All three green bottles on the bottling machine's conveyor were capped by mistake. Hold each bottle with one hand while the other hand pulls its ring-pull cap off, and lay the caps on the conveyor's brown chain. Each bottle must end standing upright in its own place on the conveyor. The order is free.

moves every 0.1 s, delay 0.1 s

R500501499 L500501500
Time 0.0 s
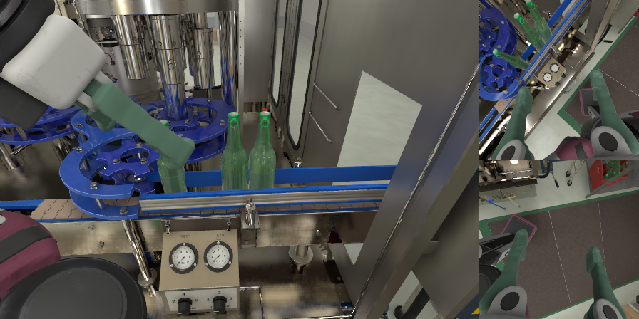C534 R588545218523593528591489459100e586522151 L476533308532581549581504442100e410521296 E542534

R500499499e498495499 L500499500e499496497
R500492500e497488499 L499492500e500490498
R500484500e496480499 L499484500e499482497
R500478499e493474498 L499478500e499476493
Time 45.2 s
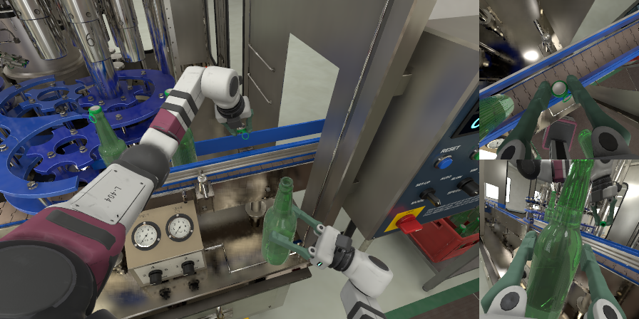C543 R523626333415481549550501587074e556611254 L502612401520588543597476505028e458580328 E529543

L492519508499492501500
L495528504500495500500
L498537501500498500500
L499542500500499500500
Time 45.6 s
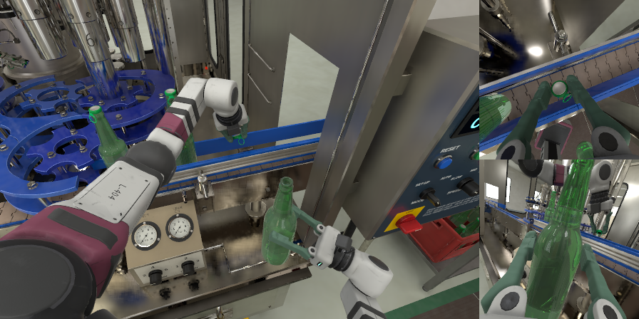C543 R523626333415481549550501587074e556611255 L499623405514589543596477516028e461579329 E529543

L500541499
L500533498
L500524498
L500518498
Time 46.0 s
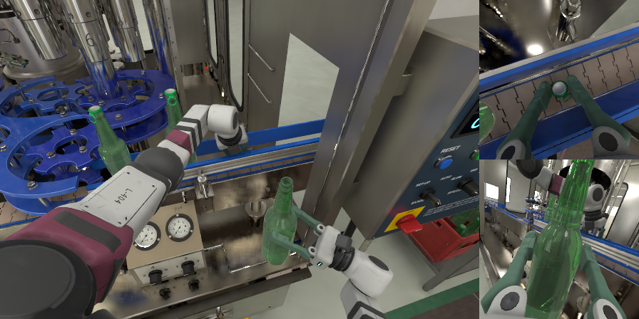C543 R523626333415481549550501587074e556611254 L499640405514589543596477517028e464581327 E529543

L500515499501500500516
L500508499
L500502499500500500500
hold
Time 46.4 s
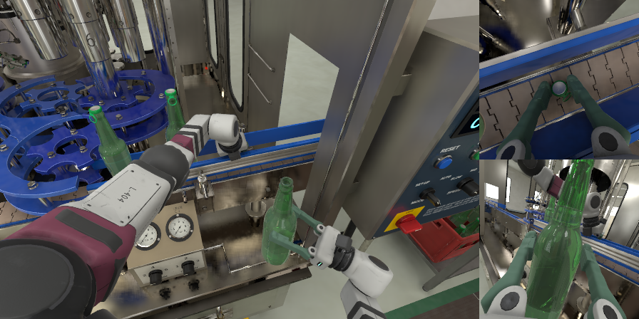C543 R523626333415481549549501587074e556611255 L499644405514589544596477517031e467580328 E529543

hold
hold
hold
R498499500
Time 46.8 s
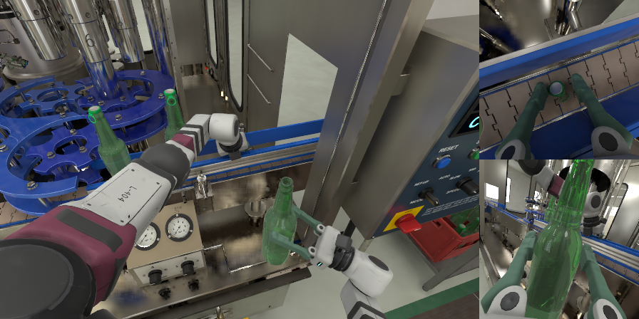C543 R523626333415480549549501587074e556611255 L499644406514589544596476516043e467580328 E529543

L497503499
hold
hold
hold
